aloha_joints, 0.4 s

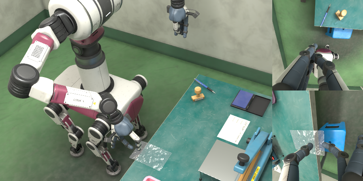R joints 123 68 42 112 -118 -44 -123, 575 -395 30, 41 -1 -91, -91 0 -41, 25, tips 0 -22 145, 23 103 129, 0 20 147, -23 103 129. L joints 152 22 45 108 -49 -62 147, 517 119 244, 0 0 -100, 0 -100 0, 0, tips 0 -14 142, 23 -9 156, 0 -27 158, -23 -9 156. Torso joints 146. Camera 1226 -1113 1268, -46 56 -69, 83 54 -12
[2.656, 0.384, 0.788, 1.885, -0.851, -1.084, 2.564, 0.00, 0.000, -0.014, 0.142, 0.023, -0.009, 0.156, 0.000, -0.027, 0.158, -0.023, -0.009, 0.156, 2.153, 1.189, 0.726, 1.954, -2.066, -0.766, -2.142, 0.20, 0.000, -0.022, 0.145, 0.023, 0.103, 0.129, 0.000, 0.020, 0.147, -0.023, 0.103, 0.129, 0.146]

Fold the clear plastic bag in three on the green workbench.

[2.658, 0.383, 0.788, 1.887, -0.851, -1.083, 2.565, 0.00, 0.000, -0.031, 0.128, 0.023, -0.009, 0.155, 0.000, -0.018, 0.157, -0.023, -0.009, 0.155, 2.007, 1.278, 0.745, 2.033, -2.543, -0.670, -1.827, 0.20, 0.000, -0.022, 0.145, 0.023, 0.102, 0.129, 0.000, 0.021, 0.147, -0.023, 0.102, 0.129, 0.146]
